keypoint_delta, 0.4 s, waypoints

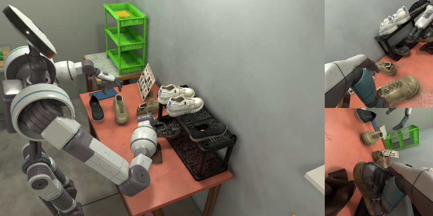R 52 1249 1406, 59 79 19, -31 0 95, 60, tips 21 17 153, 31 96 155, 6 99 154. L -291 1174 1720, 18 98 5, -96 18 -23, 92, tips 22 -2 153, 30 -114 155, 6 -114 154. Base. Camera 1399, 4 61 79, 100 -7 0

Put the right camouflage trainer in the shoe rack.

R557512498494500538489500499t503536492i499478495m501487497 L500500500495501499504499501t500500500i500500500m500500500
